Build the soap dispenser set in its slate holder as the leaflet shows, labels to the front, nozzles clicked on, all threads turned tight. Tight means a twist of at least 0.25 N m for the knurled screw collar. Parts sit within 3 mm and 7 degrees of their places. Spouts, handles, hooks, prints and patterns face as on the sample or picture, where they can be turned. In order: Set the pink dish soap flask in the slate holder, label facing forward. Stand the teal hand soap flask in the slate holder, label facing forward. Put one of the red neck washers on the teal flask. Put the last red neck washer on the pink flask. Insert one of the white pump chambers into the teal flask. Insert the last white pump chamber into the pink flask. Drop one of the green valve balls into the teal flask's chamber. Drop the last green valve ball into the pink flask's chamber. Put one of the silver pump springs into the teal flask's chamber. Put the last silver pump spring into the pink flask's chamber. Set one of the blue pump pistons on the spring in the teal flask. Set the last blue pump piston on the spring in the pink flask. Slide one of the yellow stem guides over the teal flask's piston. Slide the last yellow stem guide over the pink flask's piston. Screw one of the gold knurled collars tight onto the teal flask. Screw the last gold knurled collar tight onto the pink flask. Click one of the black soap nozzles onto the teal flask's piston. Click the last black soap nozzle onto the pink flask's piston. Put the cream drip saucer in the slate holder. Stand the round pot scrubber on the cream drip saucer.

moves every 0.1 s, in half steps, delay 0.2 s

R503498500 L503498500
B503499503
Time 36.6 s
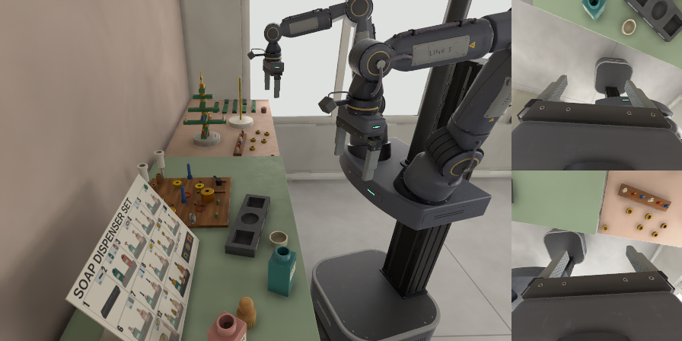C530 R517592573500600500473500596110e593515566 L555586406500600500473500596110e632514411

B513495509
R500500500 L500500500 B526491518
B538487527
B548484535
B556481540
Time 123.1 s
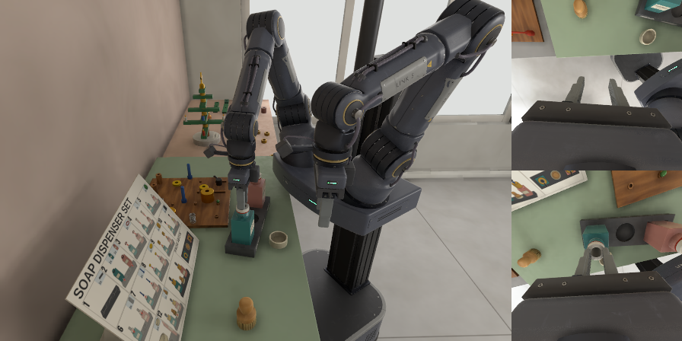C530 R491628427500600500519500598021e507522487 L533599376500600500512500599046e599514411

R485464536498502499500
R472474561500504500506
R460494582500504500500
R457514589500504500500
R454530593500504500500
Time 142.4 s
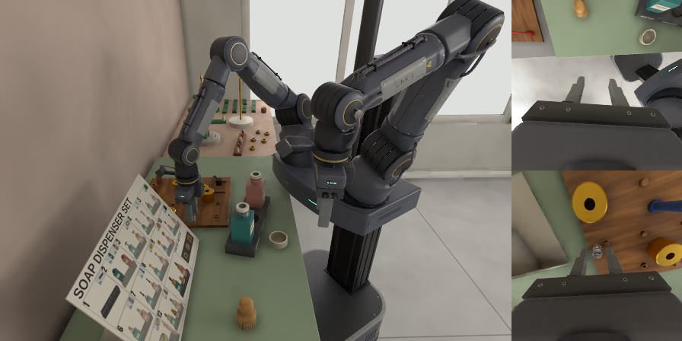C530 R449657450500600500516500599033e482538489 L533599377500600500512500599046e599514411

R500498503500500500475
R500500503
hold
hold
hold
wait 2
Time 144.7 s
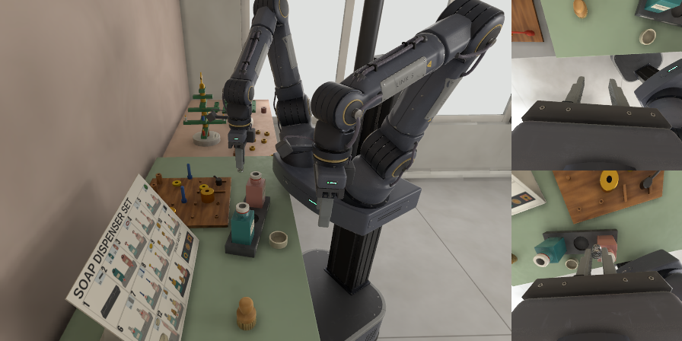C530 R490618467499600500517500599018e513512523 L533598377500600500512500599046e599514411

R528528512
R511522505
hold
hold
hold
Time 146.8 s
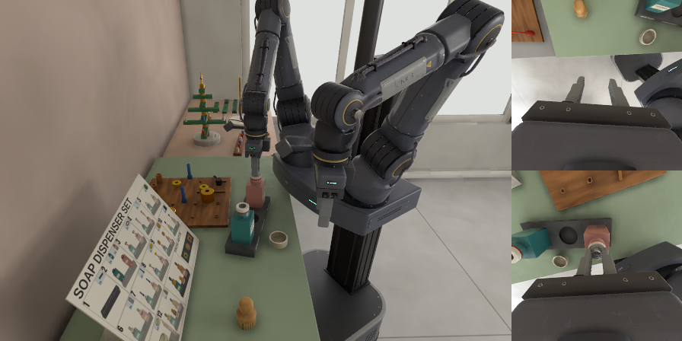C530 R500628470500600500517500598018e514512521 L533599377500600500512500599046e599514411

hold
hold
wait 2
R497484505
R490466510
R468458524
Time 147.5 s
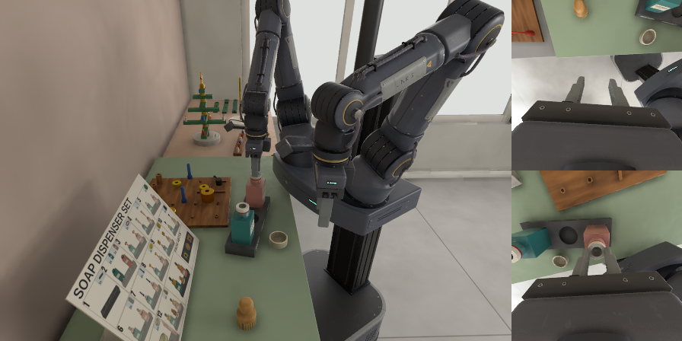C530 R500628470500600500517500598028e514512521 L533599377500600500512500599046e599514411

R446464542
R426476556
R417488562501498498500
R416500563
R416506563
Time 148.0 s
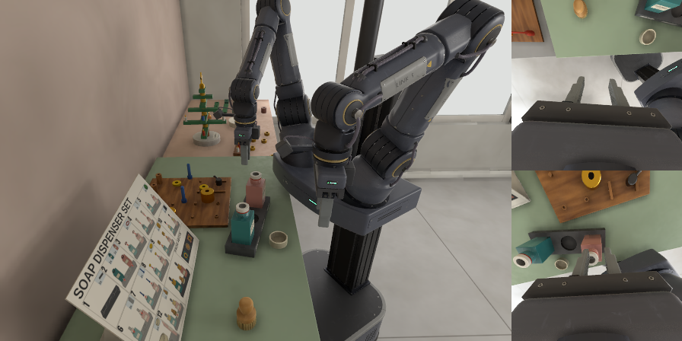C530 R490620478500600500517501598028e515512533 L533599377500600500512500599046e599514411

R417512562
R416516563
R417518562
R418522560499498502500
R417526562
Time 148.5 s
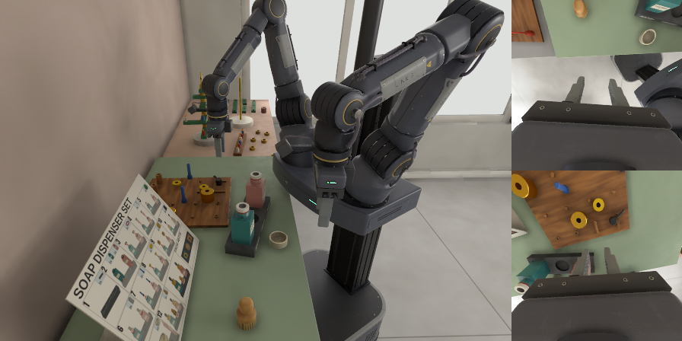C530 R467622494501600500516500599028e511513535 L533598377500600500512500599046e599514411

R421530559
R421536559
R424542556
R435548547502498501500
R448554539
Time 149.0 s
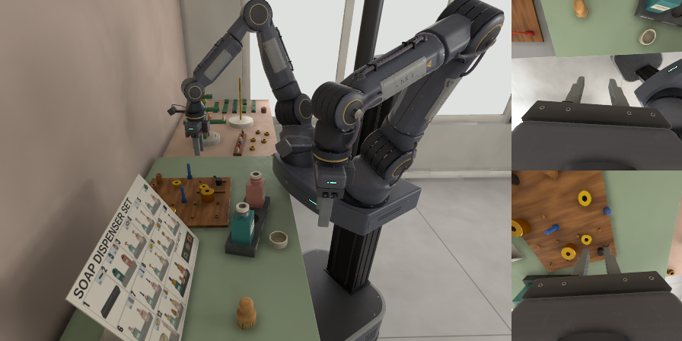C530 R446630510501600499516500599028e499517530 L533598377500600500512500599046e599514411

R467548526
R486534512
R498518503
hold
hold
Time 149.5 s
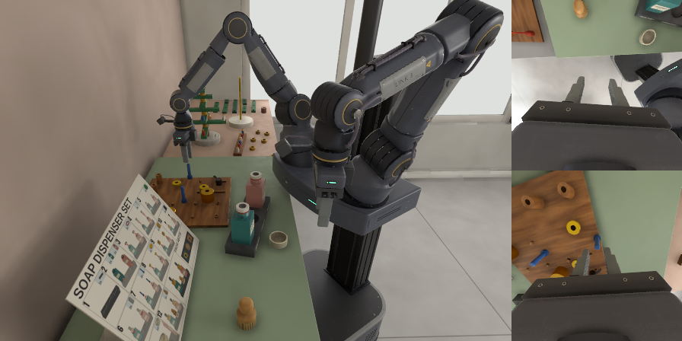C530 R434642519501600500515500599028e486525527 L533598377500600500512500599046e599514411

hold
hold
R502512501
R502526501
R502540501
R502546501
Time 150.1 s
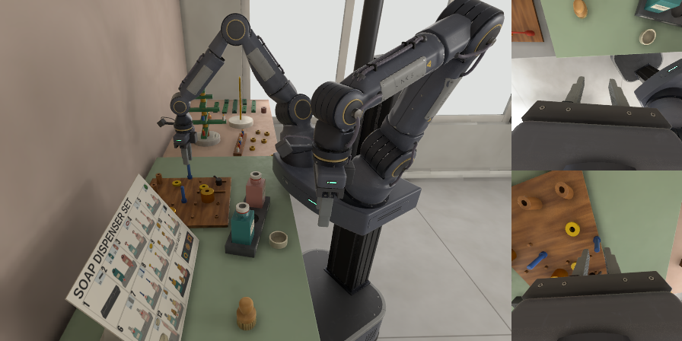C530 R434645519500600500515500599028e485526526 L533598377500600500512500599046e599514411

R502538501
R502526501
R502510501
R502504501
hold
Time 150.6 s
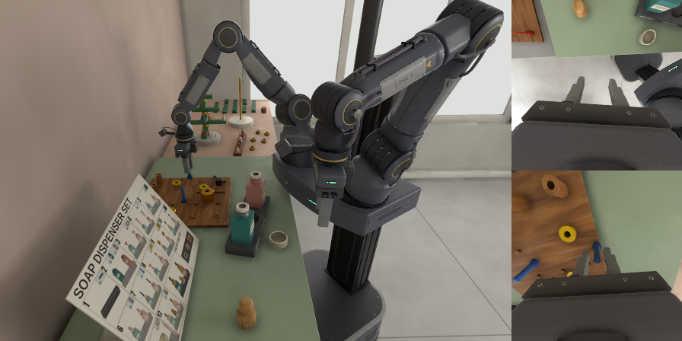C530 R434654519500600500515500599028e479531524 L533598377500600500512500599046e599514411

R502498501499500502472
R502498501
R502500501500500500500
hold
hold
hold
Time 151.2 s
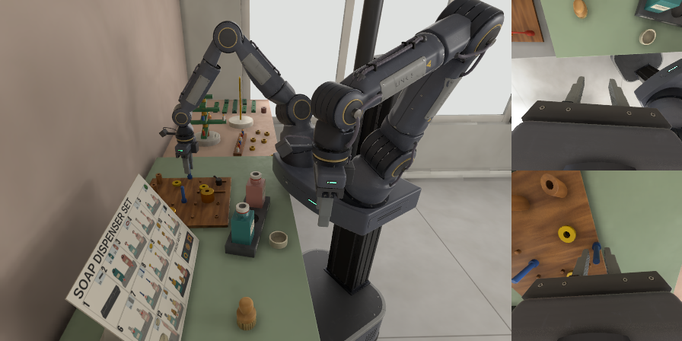C530 R434654519500600500515500599028e478531525 L533598377500600500512500599046e599514411

hold
hold
hold
hold
hold
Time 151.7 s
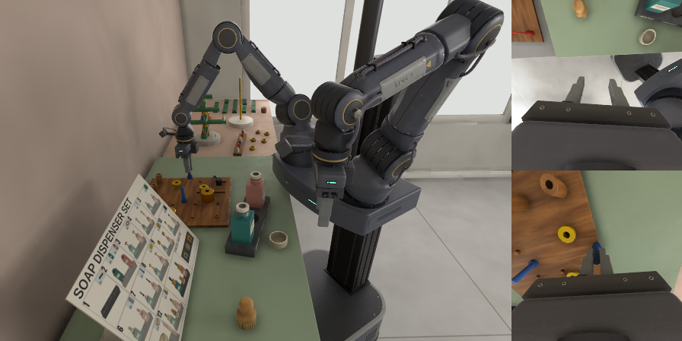C530 R434655519500600500515500599010e478531524 L533598377500600500512500599046e599514411

hold
R504480498
R507460490
R521442471
R533434450
R543434432500502500500
R550440423
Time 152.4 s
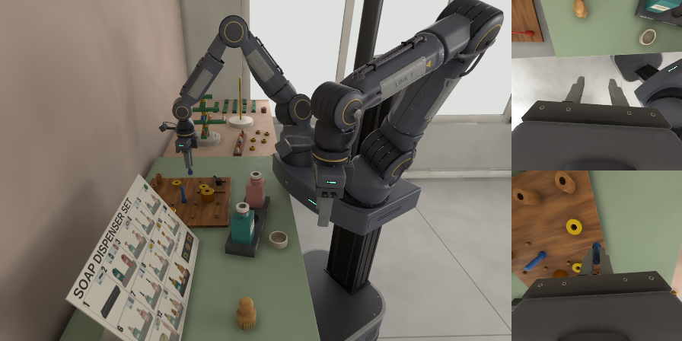C530 R436646515500600500515500599010e483527524 L533598377500600500512500599046e599514411

R554446416
R554452416
R557454413500502500500
R557458413
R557460413
